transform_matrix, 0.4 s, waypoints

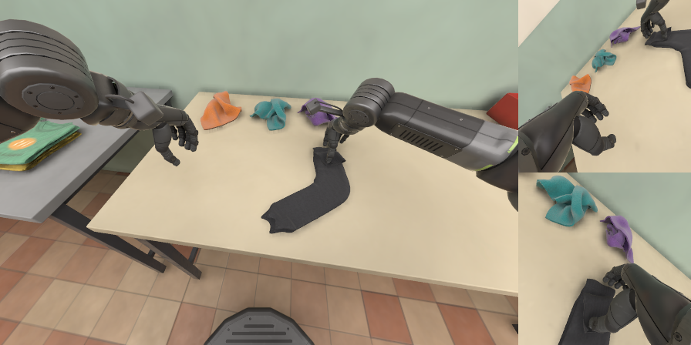R 627 -223 25, -8 2 -100, 97 -23 -9, 73, tips 15 3 124, 21 91 125, 4 90 125, -13 92 121, -28 92 108. L 498 171 133, 0 1 -100, -92 39 0, 37, tips 15 -21 124, 21 -72 125, 4 -73 125, -13 -73 121, -28 -75 109. Base. Head 0 34. Camera 207 0 398, 66 0 -75, 0 -100 0
right matrix: 0.229 0.970 -0.084 0.627 0.973 -0.228 0.021 -0.223 0.001 -0.086 -0.996 0.025; gripper: 0.073; thumb: 0.015 0.003 0.124; index: 0.021 0.091 0.125; middle: 0.004 0.090 0.125; ring: -0.013 0.092 0.121; little: -0.028 0.092 0.108
left matrix: -0.393 -0.920 0.001 0.498 -0.920 0.393 0.007 0.171 -0.007 0.002 -1.000 0.133; gripper: 0.037; thumb: 0.015 -0.021 0.124; index: 0.021 -0.072 0.125; middle: 0.004 -0.073 0.125; ring: -0.013 -0.073 0.121; little: -0.028 -0.075 0.109
base: 0.000 0.000 0.000
head: -0.001 0.601

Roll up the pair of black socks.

right matrix: 0.229 0.970 -0.084 0.626 0.973 -0.228 0.021 -0.223 0.001 -0.086 -0.996 0.016; gripper: 0.072; index: 0.021 0.090 0.125; middle: 0.004 0.091 0.125; little: -0.027 0.093 0.108
left matrix: -0.393 -0.920 0.001 0.497 -0.920 0.393 0.006 0.171 -0.006 0.001 -1.000 0.133; middle: 0.004 -0.072 0.125; little: -0.028 -0.074 0.109
head: -0.002 0.601
